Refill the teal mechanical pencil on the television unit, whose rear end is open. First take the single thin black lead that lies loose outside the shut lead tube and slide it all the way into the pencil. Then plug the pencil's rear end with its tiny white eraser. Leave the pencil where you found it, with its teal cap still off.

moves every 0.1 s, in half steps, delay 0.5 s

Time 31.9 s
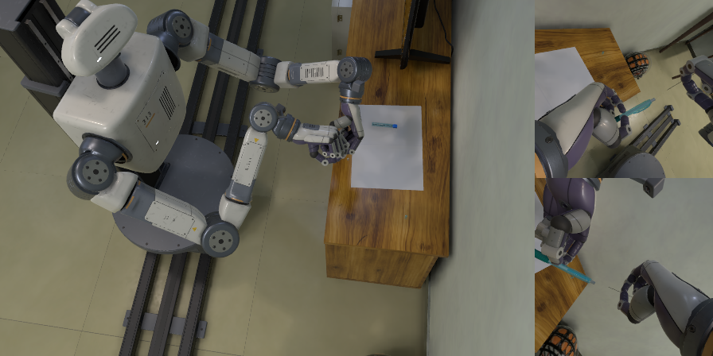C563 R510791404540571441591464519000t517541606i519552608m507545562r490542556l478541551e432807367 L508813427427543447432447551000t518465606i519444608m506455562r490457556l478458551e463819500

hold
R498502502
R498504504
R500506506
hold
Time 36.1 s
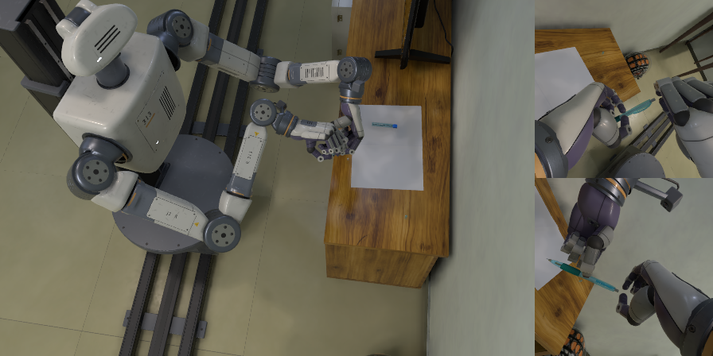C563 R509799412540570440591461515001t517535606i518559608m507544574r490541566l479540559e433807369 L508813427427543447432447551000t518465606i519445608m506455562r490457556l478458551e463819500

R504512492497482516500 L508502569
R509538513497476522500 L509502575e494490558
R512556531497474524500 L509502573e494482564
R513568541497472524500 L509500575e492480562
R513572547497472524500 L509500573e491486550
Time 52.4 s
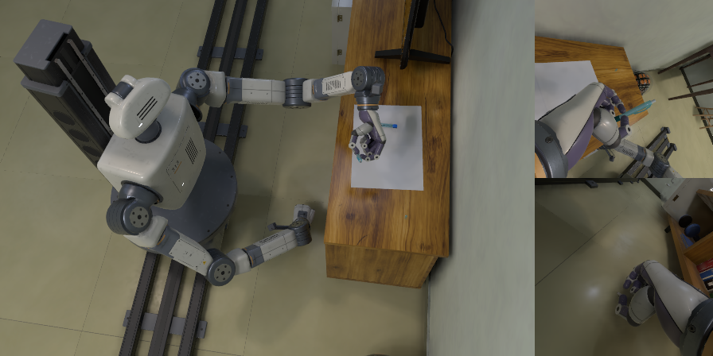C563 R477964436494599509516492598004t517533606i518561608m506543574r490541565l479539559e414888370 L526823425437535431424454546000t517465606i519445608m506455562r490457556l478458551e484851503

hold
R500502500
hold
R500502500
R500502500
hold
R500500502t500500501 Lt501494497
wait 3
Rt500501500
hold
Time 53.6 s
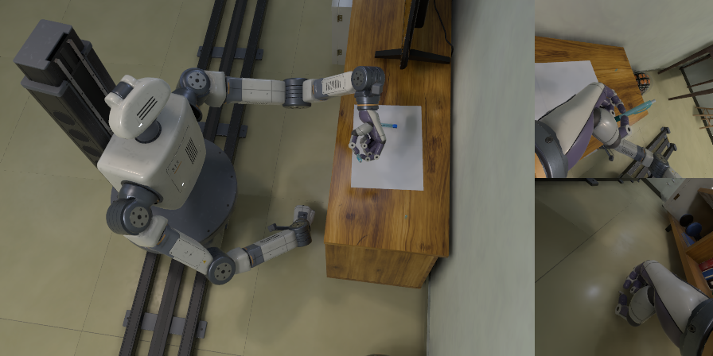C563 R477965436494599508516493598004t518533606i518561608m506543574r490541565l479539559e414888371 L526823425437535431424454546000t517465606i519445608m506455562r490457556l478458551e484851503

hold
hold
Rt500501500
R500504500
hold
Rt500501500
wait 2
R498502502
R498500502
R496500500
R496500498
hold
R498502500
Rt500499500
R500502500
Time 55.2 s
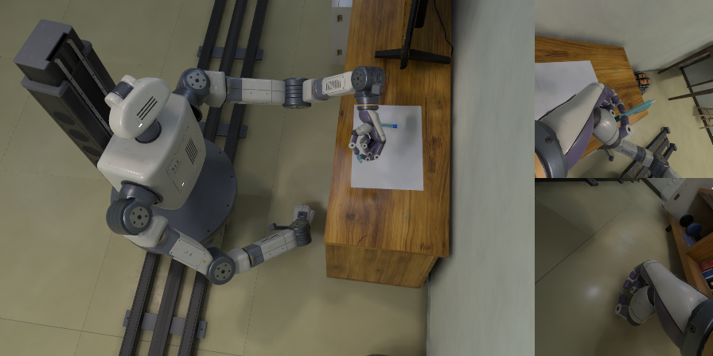C563 R476965436494599508516493599003t518534606i518561608m506543574r490541565l479539559e414888371 L526823425437535431424454546000t517465606i519445608m506455562r490457556l478458551e484851503

hold
R500502500t500499501
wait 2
Rt500504501i500496500
hold
Ri500496500
R500504502i501496500
Rt500502500i501496500
Rt500502500i501495500
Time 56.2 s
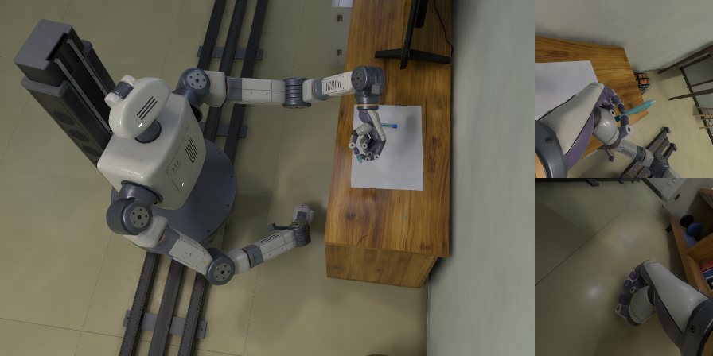C563 R476965436494599508516493599003t518534606i518560608m506543574r490541565l479539559e414888371 L526823425437535431424454546000t517465606i519445608m506455562r490457556l478458551e484851503

Rt500503500i500496500
hold
Rt500499500
Rt500502499i501497498m500500499l500500499
Rt500503498i501496497m500500497r500500497l500500497
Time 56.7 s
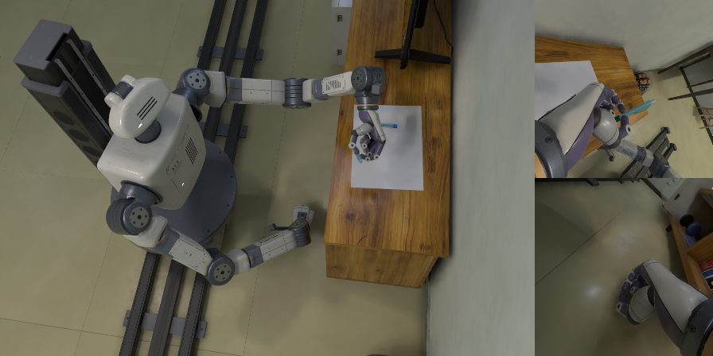C563 R476965436494599508516493599000t518537606i519554608m506543574r490541565l479539559e414888370 L526823425437535431424454546000t517465606i519445608m506455562r490457556l478458551e484851503

Rm500500497l501500497
Rt500504499m500500497r500500497
Rm500500497r500500497l501501498
Rm500500497l500500498
Rm500500497r500500497l500500498
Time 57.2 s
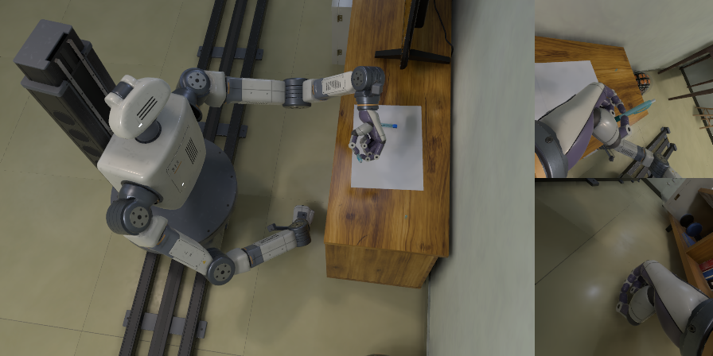C563 R476965436494599508516493599000t518537606i520552608m506543573r490541565l479539558e414888371 L526823425437535431424454546000t517465606i519445608m506455562r490457556l478458551e484851503

hold
Rm500500497r500501498l500501498
hold
R500498502
R500496502m500501499r499501499l500501499
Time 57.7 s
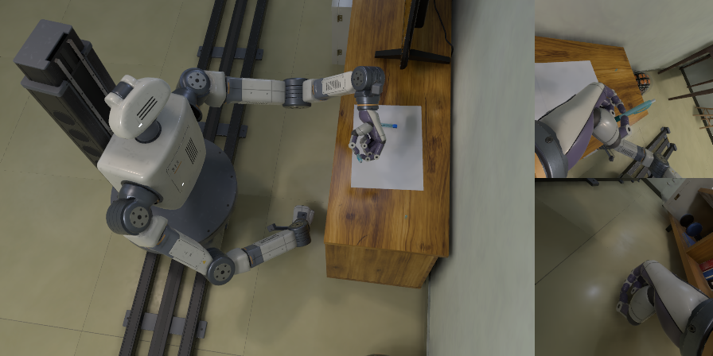C563 R476965436494599508516493598000t518537606i519552608m506543568r490540560l479540554e414888371 L526823425437535431424454546000t517465606i519445608m506455562r490457556l478458551e484851503

R500494500
R500490498
R500488500
R500486500
R500486500
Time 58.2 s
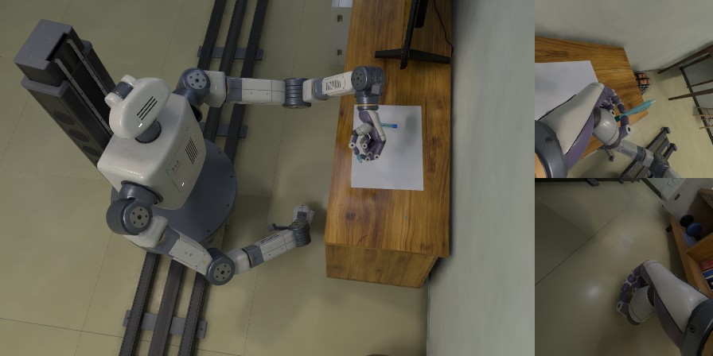C563 R476965436494599508516493599000t518538606i519551608m506544565r490542558l479541552e414888371 L526823425437535431424454546000t517465606i519445608m506455562r490457556l478458551e484851503

R500488500
R500490502
hold
hold
hold
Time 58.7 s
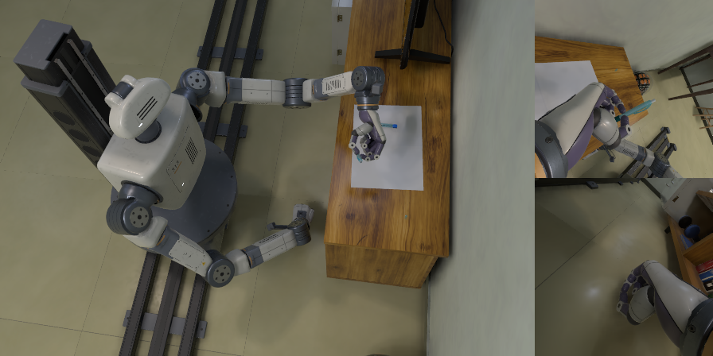C563 R476962436494599508516493598000t518538606i519552608m506544564r490542558l478541552e413888368 L526823425437535431424454546000t517465606i519445608m506455562r490457556l478458551e484851503

hold
R500500498
hold
hold
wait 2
R500498500
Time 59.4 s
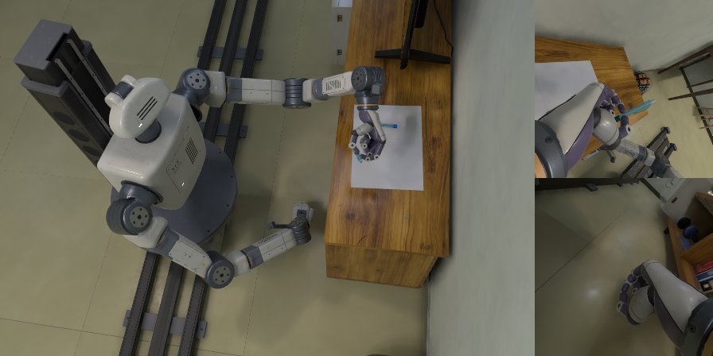C563 R476961436494599508516493599000t518538606i519552608m506544564r490542558l478541552e413888368 L526823425437535431424454546000t517465606i519445608m506455562r490457556l478458551e484851503

R500492500e502492498 Le498498502
R500488500e502486500 L500502500e496496502
R500484500e500482502 Le494494504
R500484500e500482502 Le494494504
R500480500e500478500 Le494492504
R500476500e500476500 Le492490503
R500472500e500472500 Le492488505
R500468500e500468500 Le490486505
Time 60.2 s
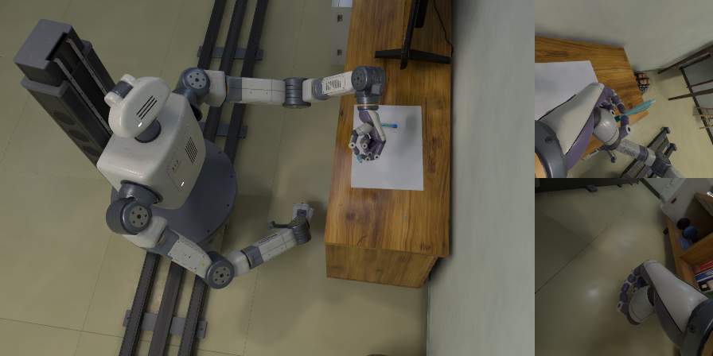C563 R476959436494599508516493599000t518538606i519552608m506544564r490542558l478541552e413885368 L526823425437535431424454546000t517465606i519445608m506455562r490457556l478458551e483850503

R500466500e500464500 Le490486505
R500462498e500462500 Le488484505
R500462498e500460500 Le488482505
R500460500e500458500 Le488480505
R500458502e500458500 Le486480505
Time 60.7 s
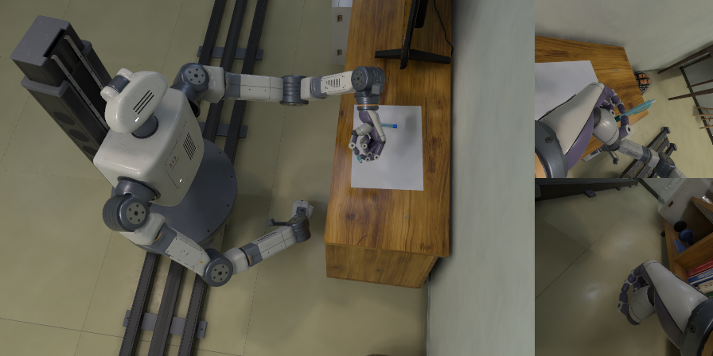C563 R476953436494599509516493598000t518538606i519552608m506544564r490542558l478541552e413878368 L526823425437535431424454546000t517465606i519445608m506455562r490457556l478458551e482847504

R500454500e500458500 Le486478505
R500454500e500456500 Le486478505
R500454500e500456498 Le486476505
R500452500e500456498 Le486476505
R500452500e500456498 Le486476503
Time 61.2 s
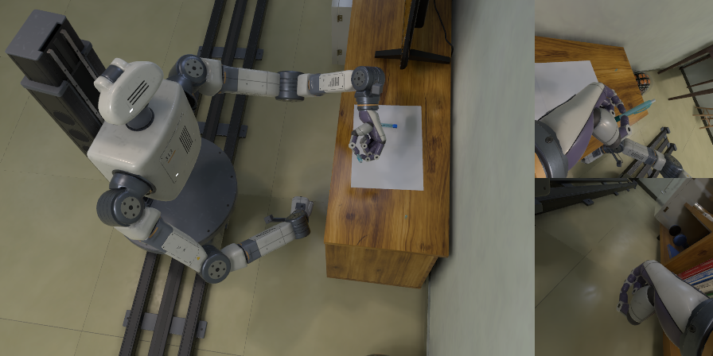C563 R476943436494599508516493598000t518538606i519552608m506544564r490542558l478541552e413868367 L526823425437535431424454546000t517465606i519445608m506455562r490457556l478458551e478842506

R500452500e500456498 Le486476503
R500452500e500456498 Le486474503
R500456500e500456500 Le486474503
R500456500e500456500 Le486474501
R500456500e500456500 Le488472501
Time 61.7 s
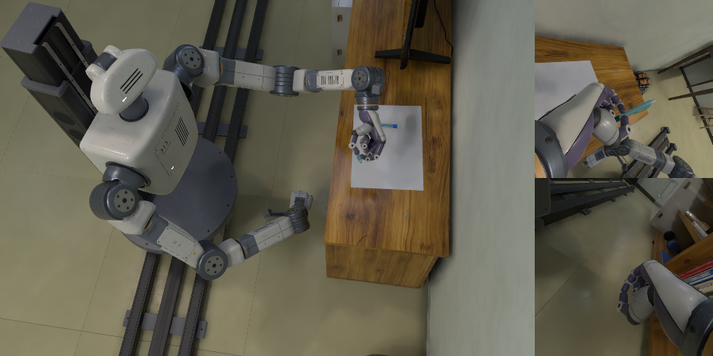C563 R476930436494599509516493598000t518538606i519552608m506544564r490542558l478541552e413856367 L526824425437535431424454546000t517465606i519445608m506455562r490457556l478458551e475836507

R500456500e500456500 Le488472501
R500458500t501504498i500497499e502456502 Le488472501
R500460500e502456502 Le488470501
R500462500e502456504 Le488470501
R500466500e500458506 Le488470499
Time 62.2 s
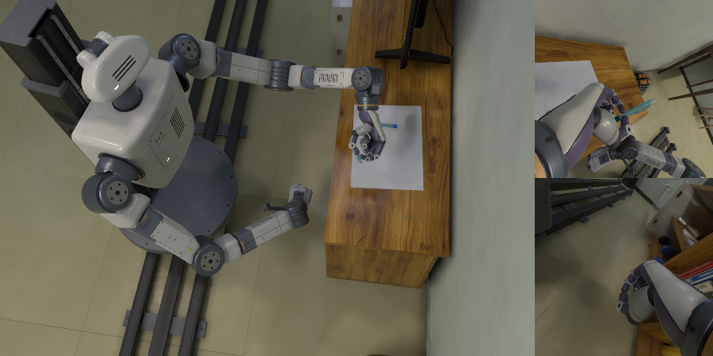C563 R476918436494599509516493598000t518538606i519552608m506544564r490542558l478541552e413845367 L526824424437534431424454547000t517465606i519445608m506455562r490457556l478458551e471829507

R500468500e500462506 L500500500e490472499
R500470500e500468502 Le492476500
R500474500e500474500 Le494482498
R500478500e500478500 Le494484498
R500482500e500480500 L500498500e496486500
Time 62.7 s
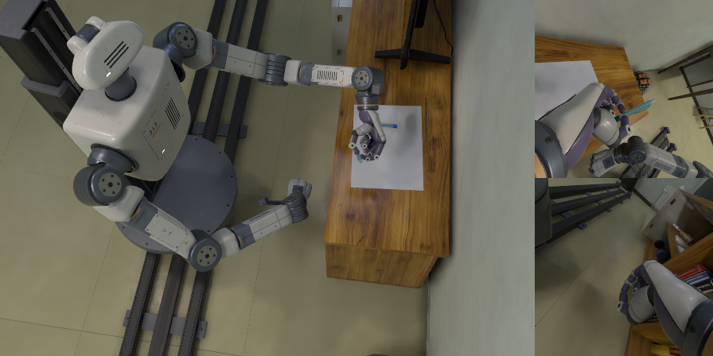C563 R476907436494599508516493599000t518538606i519551608m506544564r490542558l478541552e413834367 L526823425437535431424454546000t517465606i519445608m506455562r490457556l478458551e468821507

R500484500e500484500 Le496488500
R500488500e500488500
R500492500e500492500
hold
R500498500
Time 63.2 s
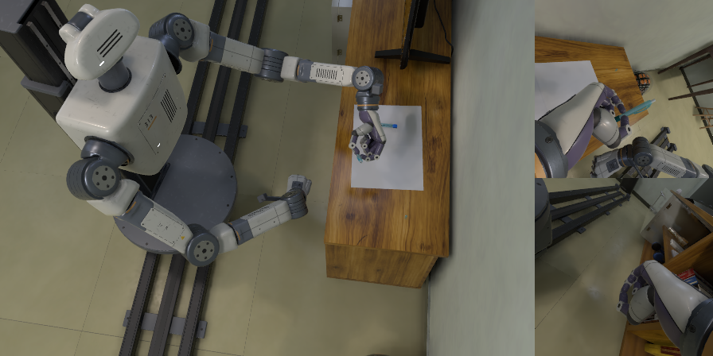C563 R476901436494599509516493598000t518538606i519551608m506544564r490542558l478541552e413827368 L526824425437535431424454546000t517465606i519445608m506455562r490457556l478458551e466816507

hold
hold
R500476494496502494500 L500500498498500500500
R499450490493506486500 L502500498494498500500
R497426486491512479500 L502502496492498498500
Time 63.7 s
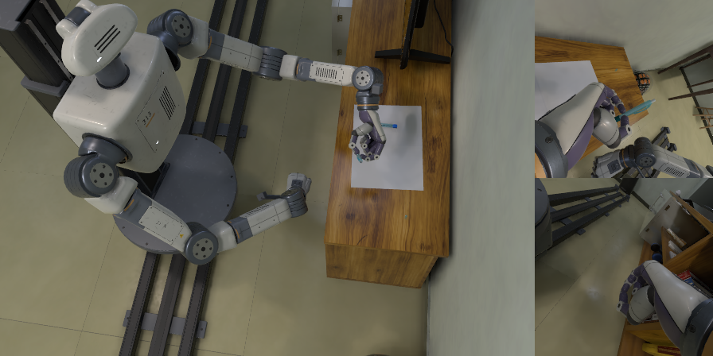C563 R476899436494599509516492598000t518538606i519551608m506544564r490542558l478541552e413825368 L526824425437535431424454546000t517465606i519445608m506455562r490457556l478458551e466815507

R497412484489514477500 L502502496492498498500
R497408482490514475500 L502504494490498499500
R497406482488514473500 L504504494490496499500
R497408484488514475500 L502504494490496497500
R499406484490514475500 L502502494490498497500
R497406482490514475500 L502504494490498497500
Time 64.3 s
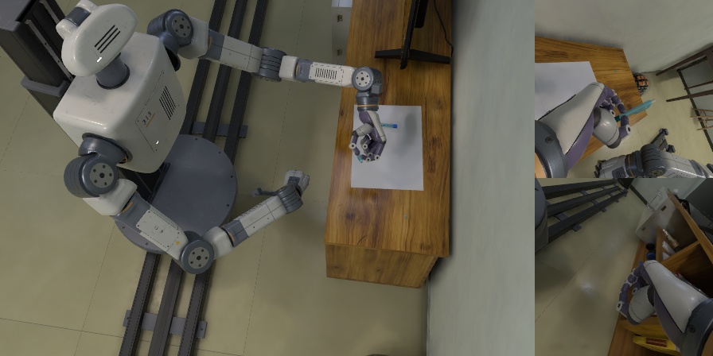C563 R476887433505600503521496598000t518538606i519551608m506544564r490542558l478541552e409824356 L526824424438532429423457548000t517465606i519445608m506455562r490457556l478458551e465816506

R497408482488514475500 L504504494490498499500
R501408482488516473500 L502504494490496499500
R505410482488516473500 L502504494490496497500
R511412483486516473500 L502504494490498497500
R515414483486516473500 L504504496490498499500
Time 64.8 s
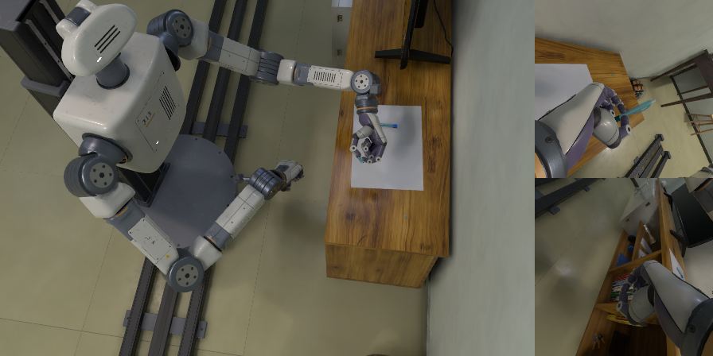C563 R476863428528596491532499595000t518538606i519551608m506544564r490542558l478541552e404821347 L527824422440527425422462549000t517465606i519445608m506455562r490457556l478458551e463819504

R519420483486516473500 L504504496490498499500
R525424484488514473500 L502504494490496497500
R531428486488514471500 L502504494490496497500
R537432486486516471500 L502504494490498497500
R543438487486516473500 L504504494490498499500
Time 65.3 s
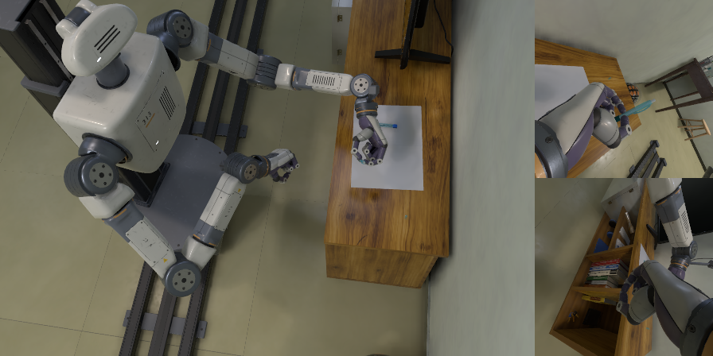C563 R478839423547585475546501589000t518538606i519551608m506544564r490542558l478541552e406820346 L528825421442521421420468551000t517465606i519445608m506455562r490457556l478458551e461821502

R549444485486516473500 L504504494490498499500
R557448486488516471500 L502504494488496497500
R561452488488516471500 L502504494490496497500
R565454488486516471500 L502506494490498499500
R569458488486516471500 L504504494490498499500
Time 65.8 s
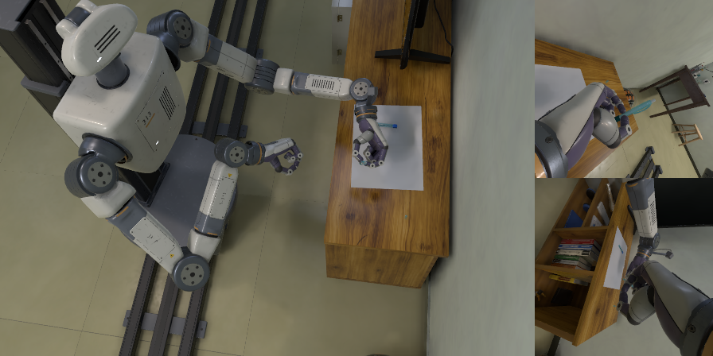C563 R487819418562567459557498582000t518538606i519551608m506544564r490542558l478541552e414817350 L529826419444515418418474551000t517465606i519445608m506455562r490457556l478458551e459823500

R575462487488514471500 L504504494490498497500
R581466489488514473500 L502504494490496497500
R587482489489512477500e533476522 L502504494490496497500
R589500493493508484500 L502504494490498499500
R582520497 L504504494490498499500
